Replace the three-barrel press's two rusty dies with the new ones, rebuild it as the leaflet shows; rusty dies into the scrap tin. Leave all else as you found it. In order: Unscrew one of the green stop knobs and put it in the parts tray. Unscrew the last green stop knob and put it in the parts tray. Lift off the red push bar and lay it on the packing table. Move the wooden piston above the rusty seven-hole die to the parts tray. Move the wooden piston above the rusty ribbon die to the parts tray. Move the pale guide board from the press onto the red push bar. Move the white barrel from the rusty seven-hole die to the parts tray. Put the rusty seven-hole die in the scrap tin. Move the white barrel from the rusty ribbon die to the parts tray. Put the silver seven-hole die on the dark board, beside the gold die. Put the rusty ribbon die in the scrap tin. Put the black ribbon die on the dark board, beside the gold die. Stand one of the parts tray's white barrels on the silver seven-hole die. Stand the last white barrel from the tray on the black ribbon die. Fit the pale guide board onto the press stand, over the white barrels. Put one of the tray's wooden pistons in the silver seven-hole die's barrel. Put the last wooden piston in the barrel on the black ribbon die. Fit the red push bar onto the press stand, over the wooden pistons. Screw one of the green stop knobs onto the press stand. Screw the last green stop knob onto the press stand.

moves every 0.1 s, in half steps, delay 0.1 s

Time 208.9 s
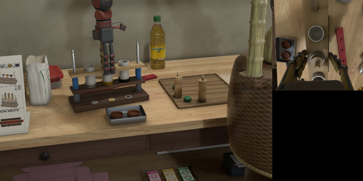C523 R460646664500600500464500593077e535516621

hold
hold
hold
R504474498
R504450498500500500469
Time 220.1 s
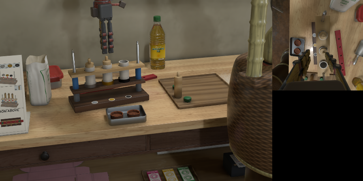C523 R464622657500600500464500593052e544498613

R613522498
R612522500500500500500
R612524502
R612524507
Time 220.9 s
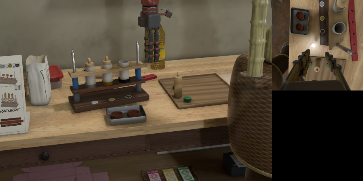C523 R510634660499600500464500593052e565487616

R601536528
R594536527
R574530521
R550522515
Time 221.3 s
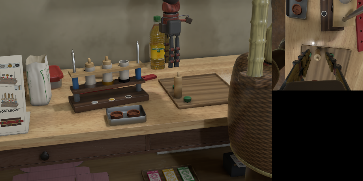C523 R528641666499600500464500593052e573488622

R526516504
R507512500
R501504498
hold
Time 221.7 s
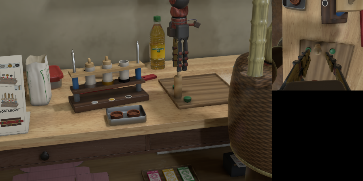C523 R537647669500600500464500593052e574490625

hold
R503520499
R502544501
R503554499
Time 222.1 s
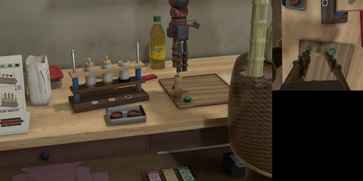C523 R537647669500600500464500593052e573491626

R502544501
R504524498
hold
Re491502514
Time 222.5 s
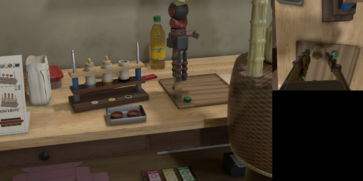C523 R537659669500600500464500593052e570497630

R503496499500500500472
hold
R500498500
hold
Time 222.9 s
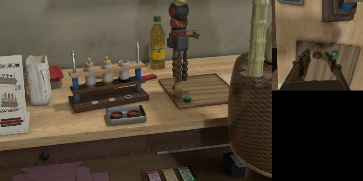C523 R537658669500600500464500593052e569497630

hold
hold
R503496499
hold
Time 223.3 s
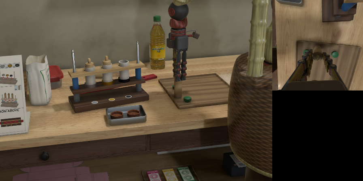C523 R537658669500600500464500593033e569497630

hold
hold
hold
hold
R501478498
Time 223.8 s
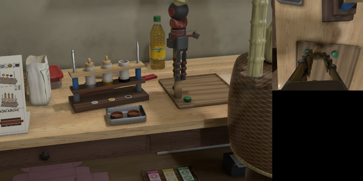C523 R537658669500600500464500593032e569497630

R497458498
R480432494
R463418488
R446410487
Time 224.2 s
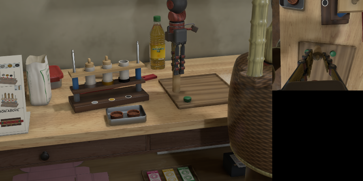C523 R534649668500600501464499593032e571492627

R439410487
R435414487
R432416488
R428418490
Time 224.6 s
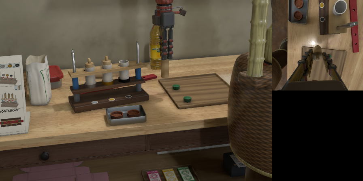C523 R520631665500600501464500593032e571484618

R427420492
R424424497
R422428500
R416436509
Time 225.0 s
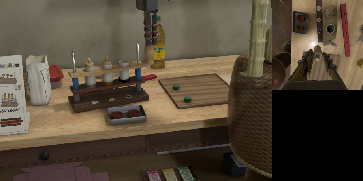C523 R504615664501600500464500593032e569480613

R413450514
R412478523
R421504528
R445522524
